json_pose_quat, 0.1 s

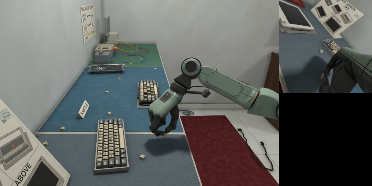R 538 -264 30, 0 0 -100, 98 21 0, 2, tips 22 39 129, 25 68 131, 8 52 78, -13 50 70. Base. Camera 814 379 505, -25 -88 -41, -96 27 0
{"arm": {"position": [0.538, -0.264, 0.030], "rotation": [0.002, 0.627, 0.779, -0.001], "gripper": 0.002, "thumb": [0.022, 0.039, 0.129], "index": [0.025, 0.068, 0.131], "middle": [0.008, 0.052, 0.078], "ring": [-0.013, 0.050, 0.070]}, "base": [0.000, 0.000, 0.000]}

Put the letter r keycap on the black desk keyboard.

{"arm": {"position": [0.538, -0.263, 0.035], "gripper": 0.000, "thumb": [0.023, 0.045, 0.126], "index": [0.025, 0.063, 0.129], "middle": [0.008, 0.053, 0.076], "ring": [-0.013, 0.051, 0.068]}}
